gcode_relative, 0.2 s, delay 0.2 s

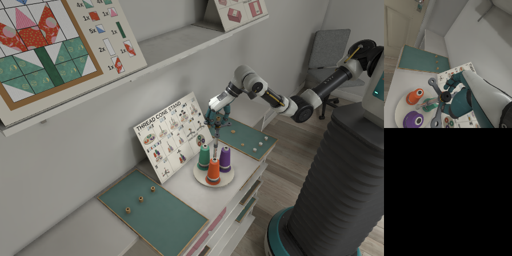R 622 -249 307, 0 -1 -100, 100 -3 0, 31, tips 15 24 124, 24 70 125, 6 70 125, -10 39 65, -22 39 60. Base. Camera 1026 529 941, -28 -75 -61, -94 34 1

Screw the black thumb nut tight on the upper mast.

G91 G1 X0.2 Y0.1 Z-0.4 A0.0 B-0.1 C21.3 S31.4
